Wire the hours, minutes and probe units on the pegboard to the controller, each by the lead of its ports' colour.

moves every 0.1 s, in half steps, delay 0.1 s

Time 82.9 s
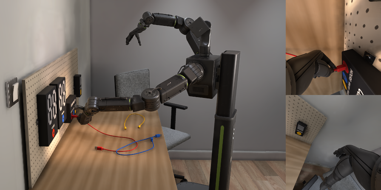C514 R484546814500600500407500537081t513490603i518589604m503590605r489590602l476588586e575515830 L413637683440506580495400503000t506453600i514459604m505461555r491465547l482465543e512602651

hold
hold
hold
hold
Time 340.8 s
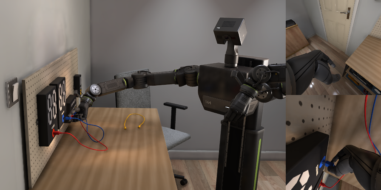C514 R415621629455501411500600501002t513530604i513550605m506538554r491536548l482535544e499587707 L581588542462584540537474589013t512479604i513443605m506464562r492466555l482468550e683543548

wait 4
R498498500
R496498500
R496498500
R494500500
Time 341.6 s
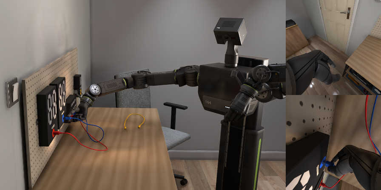C514 R414621629455501411500600501001t513530604i513550605m506538554r491536548l482535544e498587706 L581588542462584540537474589013t512479604i513443605m506464562r492466555l482468550e683543548

R494500500t502508498i501491497
R492500498t503510497i502489496r500500499l500500499
Rt503508498i502491497m500500499
R496498500t503510497i502490496
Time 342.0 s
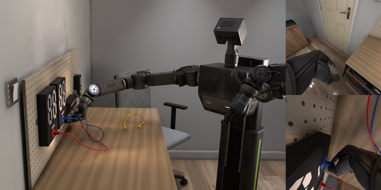C514 R413621629455501411500600501001t513530604i513550605m506538554r491536548l482535544e498588705 L581588542462584540537474589013t512479604i513443605m506464562r492466555l482468550e683543548

Rt503511497i502488496
Rt503513496i502487495
Rt503515495i502485494
Ri503484493
hold
